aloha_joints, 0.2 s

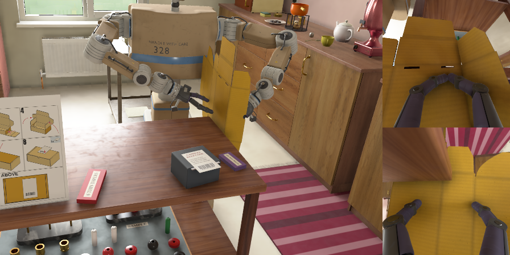R joints 90 16 -117 100 3 0 -9, 380 117 854, 6 91 -41, -100 7 0, 102, tips 0 -59 146, 0 60 146. L joints 96 46 -123 92 -10 20 -16, 491 163 802, 25 -74 -62, 95 32 0, 0, tips 0 10 143, 0 -4 142. Torso joints 391. Base. Camera 1860 -245 1497, -88 18 -44, 16 98 6
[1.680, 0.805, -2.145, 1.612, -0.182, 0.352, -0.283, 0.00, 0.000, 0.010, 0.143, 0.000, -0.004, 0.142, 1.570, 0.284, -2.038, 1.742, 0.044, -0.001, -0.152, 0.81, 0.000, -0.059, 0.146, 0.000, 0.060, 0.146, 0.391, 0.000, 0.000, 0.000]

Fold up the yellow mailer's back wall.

[1.675, 0.788, -2.139, 1.609, -0.174, 0.355, -0.281, 0.07, 0.000, 0.014, 0.145, 0.000, -0.013, 0.146, 1.562, 0.278, -2.039, 1.734, 0.049, -0.008, -0.156, 0.69, 0.000, -0.058, 0.146, 0.000, 0.055, 0.148, 0.391, 0.000, 0.000, 0.000]
